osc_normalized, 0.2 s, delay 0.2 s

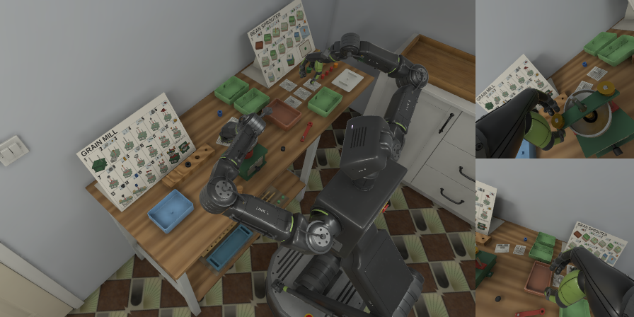R 439 -319 317, 4 26 -97, 98 -18 -1, 33, tips 15 23 125, 24 71 125, 6 71 125, -10 41 66, -21 39 60. L 502 57 205, 0 0 -100, -100 1 0, 34, tips 16 -22 124, 24 -71 125, 6 -71 125, -10 -40 65, -22 -39 60. Base. Camera -87 681 1287, 40 -43 -81, -75 -66 -1

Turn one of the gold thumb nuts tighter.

[0.000, 0.000, 0.000, 0.000, 0.000, 0.000, 0.32, 0.000, 0.000, 0.000, 0.000, 0.000, 0.000, 0.000, 0.000, 0.000, 0.000, 0.000, 0.000, 0.000, 0.000, 0.000, 0.001, 0.003, -0.001, -0.001, -0.002, 0.006, 0.29, 0.000, 0.000, 0.000, 0.000, 0.000, 0.000, 0.000, 0.000, 0.000, 0.000, 0.000, 0.000, 0.000, 0.000, 0.000, 0.000, 0.000, 0.000]
